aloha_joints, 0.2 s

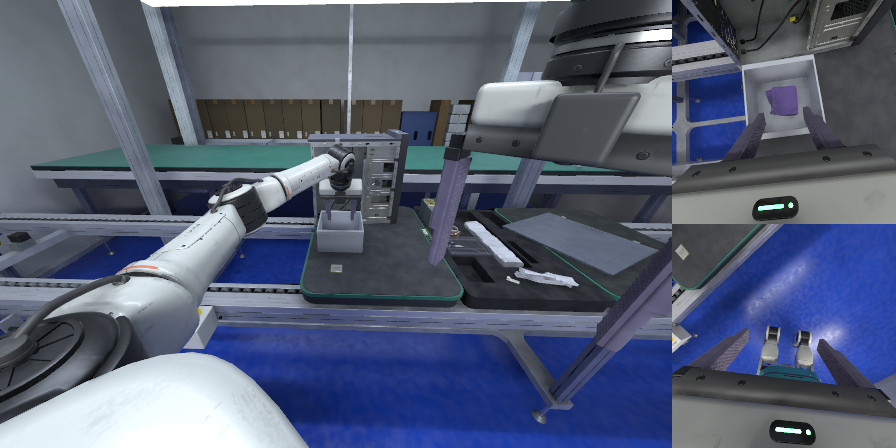R joints 137 -3 -99 69 -42 97 -108, 365 73 348, 0 0 -100, 0 -100 0, 128. L joints 87 51 -73 50 -119 79 43, 640 587 141, 33 32 -89, 71 -71 1, 70. Torso joints 255. Camera 132 67 502, 60 64 -48, 73 -68 0
[1.515, 0.891, -1.274, 0.867, -2.082, 1.381, 0.747, 0.55, 2.399, -0.057, -1.724, 1.210, -0.730, 1.695, -1.888, 1.00, 0.255]

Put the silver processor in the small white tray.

[1.508, 0.915, -1.273, 0.921, -2.081, 1.393, 0.775, 0.55, 2.400, -0.057, -1.724, 1.210, -0.730, 1.695, -1.887, 1.00, 0.255]
